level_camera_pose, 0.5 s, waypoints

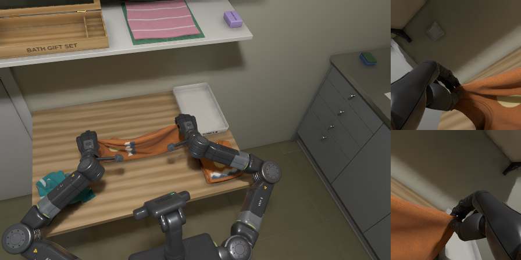R 26 1056 886, -18 82 55, -25 -57 78, 0, tips 16 47 121, 22 60 126, 5 58 125, -13 53 122, -28 55 109. L -324 1058 773, -18 82 54, 26 57 -78, 0, tips 16 -45 122, 20 -59 125, 4 -59 125, -13 -53 122, -27 -56 109. Base. Camera 1244, 7 77 63, 100 -9 0
R506764471482582555475443578000t500500500i500500500m500500500r500500500l500500500 L419764443482582554526557422000t500500500i500500500m500500500r500500500l500500500 B500500500

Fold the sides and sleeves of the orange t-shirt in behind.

R505764477482582555475442578000t503520489i498483493m500493497 L417764449482582555526557422000t503478489i499517493m500508497 B477500500
